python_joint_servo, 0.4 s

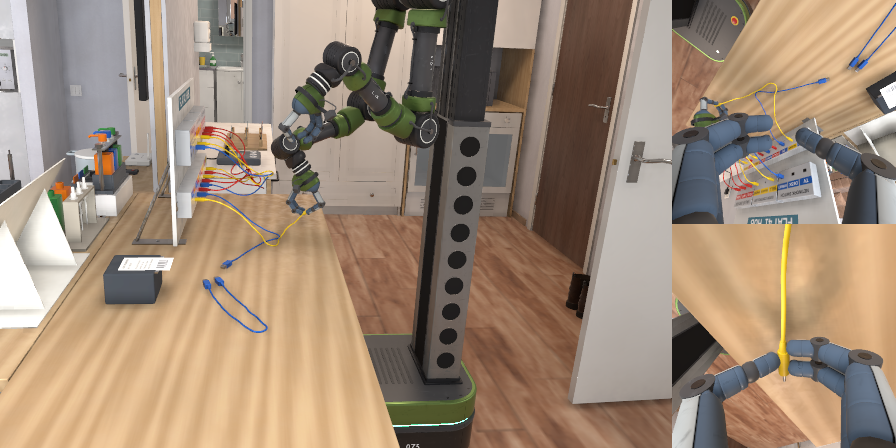R joints -31 8 69 28 -104 55, 369 -1 825, -1 -10 -100, 93 -36 3, 6, tips 0 -12 128, 12 11 130, -12 11 130. L joints 34 -6 136 11 -87 -162, 421 366 1134, 22 -26 -94, 76 65 0, 22, tips 0 20 130, 12 -19 131, -12 -19 131. Torso joints 788. Base. Camera 507 1911 1429, -12 -94 -31, -99 11 5
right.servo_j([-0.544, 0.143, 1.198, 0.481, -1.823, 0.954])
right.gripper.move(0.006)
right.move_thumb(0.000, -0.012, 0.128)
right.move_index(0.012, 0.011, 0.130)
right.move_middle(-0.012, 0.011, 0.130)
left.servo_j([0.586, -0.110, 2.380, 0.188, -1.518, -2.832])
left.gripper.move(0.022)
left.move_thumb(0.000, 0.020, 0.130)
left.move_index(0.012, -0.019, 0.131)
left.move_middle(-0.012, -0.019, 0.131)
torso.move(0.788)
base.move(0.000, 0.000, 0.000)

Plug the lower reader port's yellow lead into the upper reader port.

right.servo_j([-0.543, 0.131, 1.259, 0.486, -1.867, 0.977])
right.gripper.move(0.000)
right.move_thumb(0.000, -0.010, 0.127)
right.move_index(0.012, 0.008, 0.129)
right.move_middle(-0.012, 0.009, 0.129)
left.move_index(0.012, -0.019, 0.130)
